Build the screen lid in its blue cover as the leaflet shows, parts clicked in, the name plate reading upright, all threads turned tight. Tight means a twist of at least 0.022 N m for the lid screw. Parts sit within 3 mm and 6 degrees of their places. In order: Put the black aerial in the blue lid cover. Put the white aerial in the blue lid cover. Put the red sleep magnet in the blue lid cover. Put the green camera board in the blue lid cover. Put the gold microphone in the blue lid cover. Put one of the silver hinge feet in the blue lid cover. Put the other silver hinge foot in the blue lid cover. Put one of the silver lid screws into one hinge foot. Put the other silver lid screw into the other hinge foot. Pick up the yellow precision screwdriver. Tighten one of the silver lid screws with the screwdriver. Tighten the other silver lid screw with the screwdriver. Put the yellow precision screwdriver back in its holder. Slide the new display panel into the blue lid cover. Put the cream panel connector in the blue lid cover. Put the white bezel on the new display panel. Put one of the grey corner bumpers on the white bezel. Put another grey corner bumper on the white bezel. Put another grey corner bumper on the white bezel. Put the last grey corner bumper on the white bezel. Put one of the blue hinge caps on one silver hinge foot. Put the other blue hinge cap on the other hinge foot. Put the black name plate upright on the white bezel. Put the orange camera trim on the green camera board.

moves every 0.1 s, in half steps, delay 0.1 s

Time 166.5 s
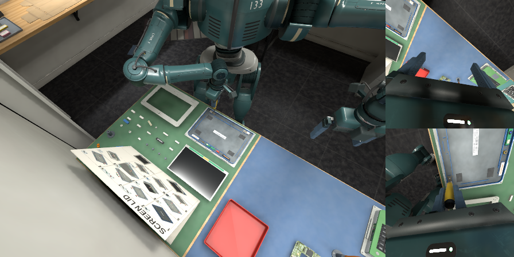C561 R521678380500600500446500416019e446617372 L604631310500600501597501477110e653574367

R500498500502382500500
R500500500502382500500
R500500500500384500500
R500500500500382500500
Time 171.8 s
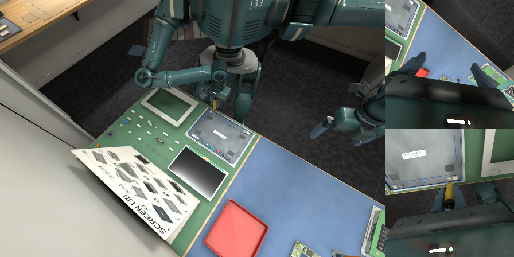C561 R521679380500600501420500560019e448640386 L604631310499600501597501477110e653573367

R500506500500564500500
R500506500500528500500
hold
hold
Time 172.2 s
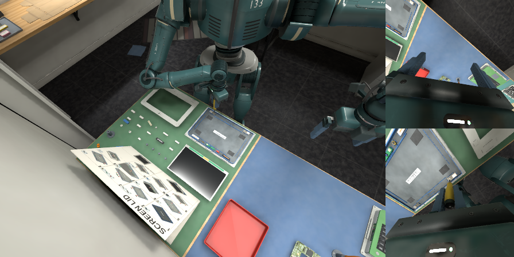C561 R521679380500600501456499590019e450646391 L604631310499600500597501477110e653573367

R500496500e498494494
R500490500500490500500e492478481
R500492500500450498500e480440453
R500498500500408498500e480428448
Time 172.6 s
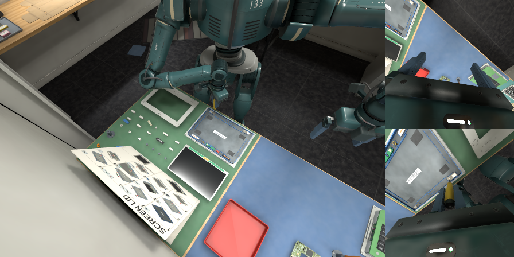C561 R521678380500600501454499589019e449644389 L604631310499600501597501477110e653573367

R498500500500386500500
R500498502500382500500
R500498500500382500500
R500500500500382500500
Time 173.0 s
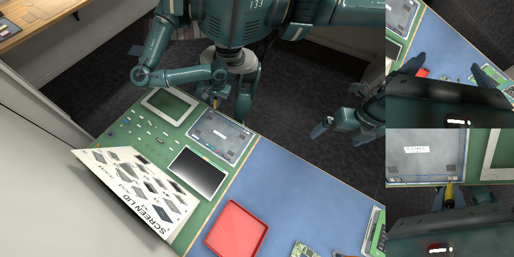C561 R521678380500600500409500542019e446631380 L604631310499600501597501477110e653573367

R500500500500382500500
R500500500500382500500
R500500500500384500500
R500500500500384500500
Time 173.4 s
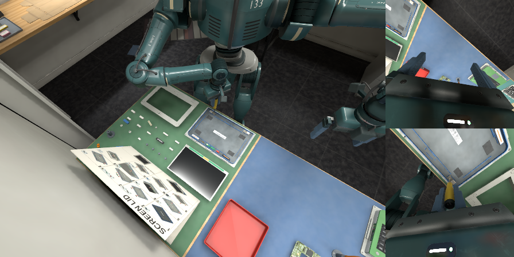C561 R521678380500600500415500447019e446622375 L604631310499600501597501477110e653573367

R498498500500382500500e501470488
R498498500500382500500
R500500500500382500500
R500500500500382500500
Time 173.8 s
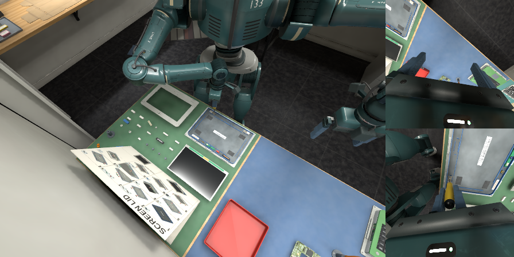C561 R521678380500600500486500401019e446615371 L604631310499600501597501477110e653573367

R500500498500382500500
R500500498500382500500
R500500500500382500500
R500498500500382502500
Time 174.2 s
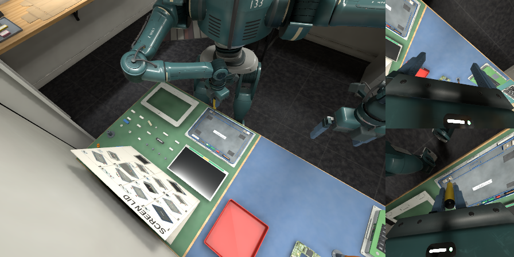C561 R521678380500600500568500427019e448607368 L604631310500600501597501477110e653573367

R500498500500384502500
R500500498500384500500
R500500500500382500500
R500500500500382500500
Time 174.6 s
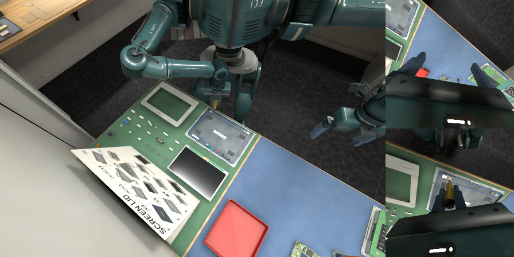C561 R521678380500600500600500505019e450600366 L604631310499600501597501477110e653573367

R500500500500382500500
R502500500500382500500
R500498500500382502500
R500498500500390502500
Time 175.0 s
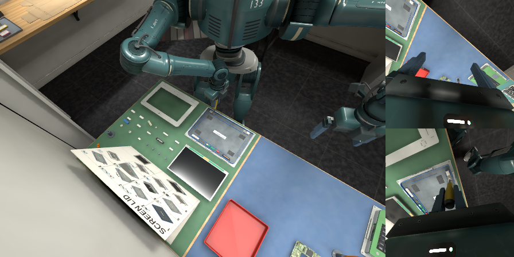C561 R521678380500600500568500573019e453593364 L604631310499600501597501477110e653573367

R500500500500430500500
hold
R500500500500496500500
hold
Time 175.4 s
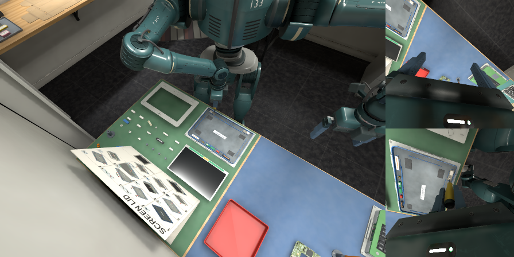C561 R521678380500600500511500599019e456588363 L604631310499600501597501477110e653573367

hold
R500504500
R500508500500506500500
R500510500500540500500
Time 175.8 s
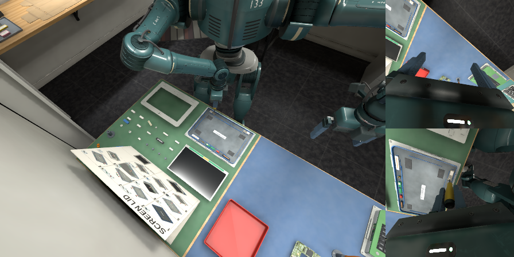C561 R521679380500600500511500599019e456589363 L604631310499600501597501477110e653573367

R500510500500576500500
R500508500500592500500
R500508500500596498500
R498506500500596498500
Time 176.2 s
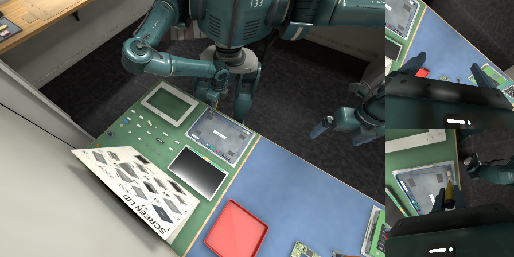C561 R521679380499600500561500579019e454593364 L604631310499600500597501477110e653573367

R500504500500596498500
R500504498502596500500
R500504500502596500500
R500504500500596498500
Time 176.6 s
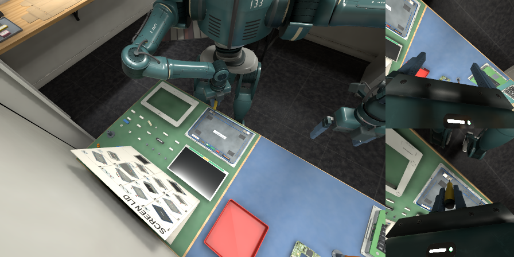C561 R521679380499600501598500520019e451600365 L604631310499600501597501477110e653573367

R500504502498596498500
R500504502500594500500
R500504502500596500500
R498504502502596498500
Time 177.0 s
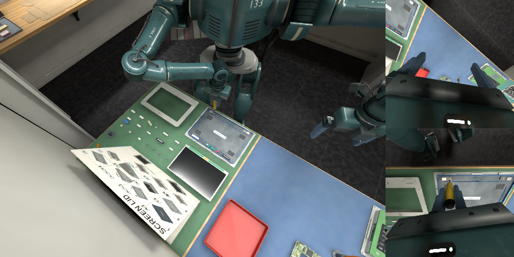C561 R521679380499600500588501452019e449607368 L604631310499600501597501477110e653573367

R498504500500596498500
R498504500500596500500
R500506500502596500500
R500506500502596500500
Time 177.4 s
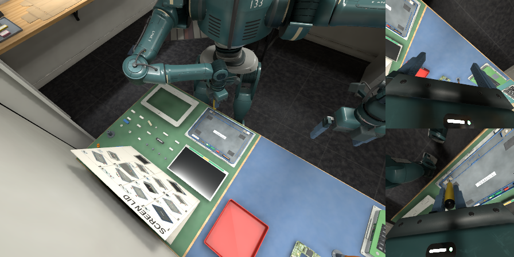C561 R521679380500600500535500406019e447614371 L604631310499600501597501477110e653573367

R500504500500596500500
R500500500500472500500
hold
hold
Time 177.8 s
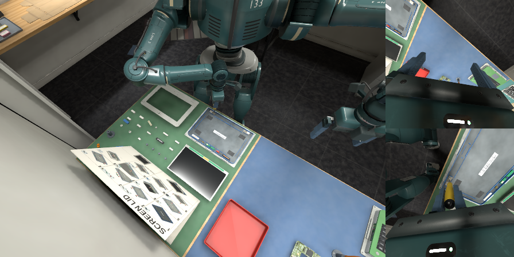C561 R521679380500600501518501402019e446618372 L604631310499600501597501477110e653573367

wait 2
R500502500
R500504500
R500506500500504500500
R500506500500516500500
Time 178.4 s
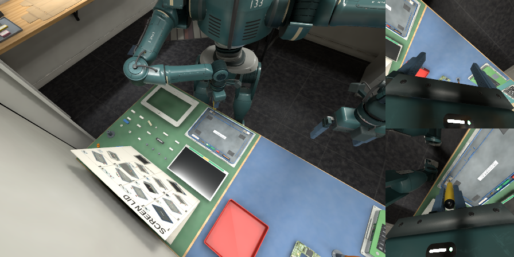C561 R521679380500600501521501402019e446616372 L604631310499600500597501477110e653573367

R500506500500526500500
R500504500500528500500
R500504500500524500500
R498504500500514500500
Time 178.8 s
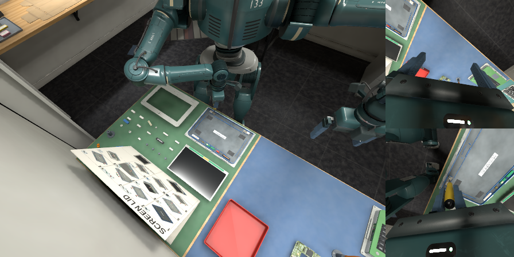C561 R521679380499600501505501400019e446618372 L604631310499600501597501477110e653573367

hold
hold
R500494500
R496484500
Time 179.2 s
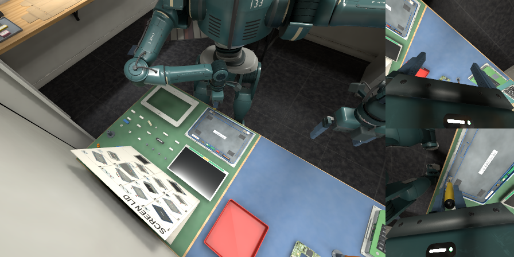C561 R521679380500600501501501400019e446618373 L604631310499600501597501477110e653573367

R482466496500502500500
R459454491500506500500
R422466484500512500500
R392488477500516500500
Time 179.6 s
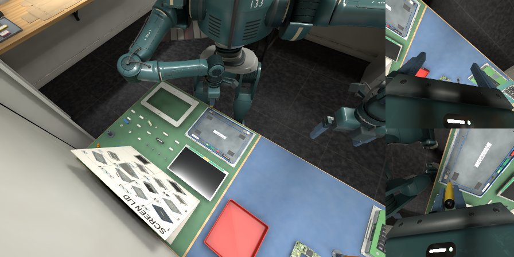C561 R517673379500600501499501400019e441614374 L604631310499600501597501477110e653573367

R379498474500516500500
R377498474500516500500
R377498474500516500500
R377498474500518500500
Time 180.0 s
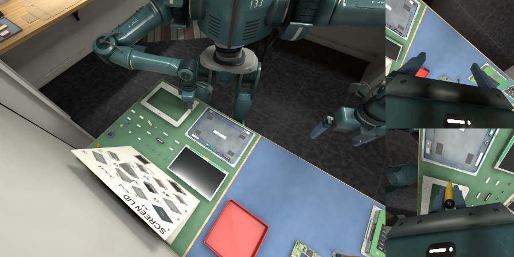C561 R489671373501600501485501401019e419607392 L604631310499600501597501477110e653573367

R378500476500518500500
R377500474500516502500
R377498474500516502500
R379498474500518500500
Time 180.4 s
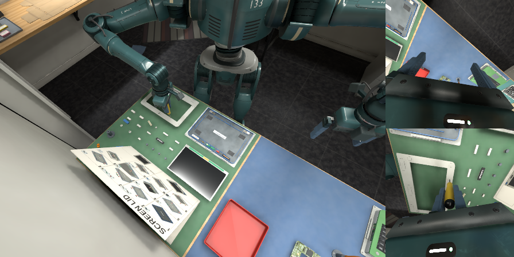C561 R466671368501600501474501403019e407601413 L604631310499600501597501477110e653573367

R379498474500518500500e486476553
R377498474500516502500
R379498474500516502500
R380498476500518500500
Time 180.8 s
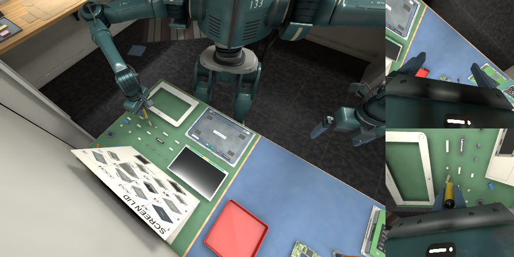C561 R436671362501600501461501408019e404597426 L604631310499600501597501477110e653573367

R379498474498518500500
R379500474498516502500
R382498476500516502500
R388498477500516502500
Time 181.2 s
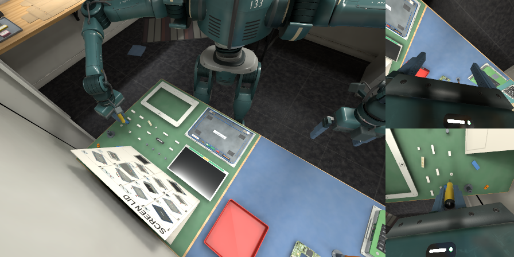C561 R410670356501600500449501414019e403597429 L604631310499600500597501477110e653573367

R404500480500514500500
R422502482500510500500
R451510488500506502500
R475516494500504502500
